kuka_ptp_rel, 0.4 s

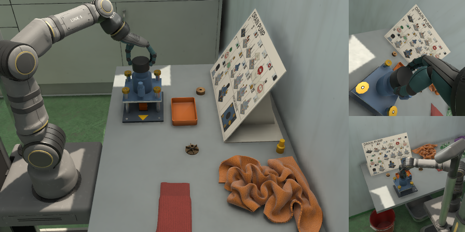R joints -2 -8 55 99 -26 66 63, 320 303 179, 0 0 -100, 100 2 0, 55, tips 13 6 104, 17 74 105, 3 73 106. Torso joints 374. Base. Camera 410 -754 809, 1 77 -63, 100 -3 -1

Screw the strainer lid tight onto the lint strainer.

PTP_REL {A1 -0.04, A2 -0.13, A3 -0.03, A4 0.21, A5 0.08, A6 -0.11, A7 0.06}
GRIP(64.4)
SET_thumb({thumb_x -0.1, thumb_y -6.5, thumb_z 0.0})
SET_index({index_x 0.2, index_y 4.6, index_z 0.0})
SET_middle({middle_x -0.1, middle_y 4.5, middle_z 0.4})
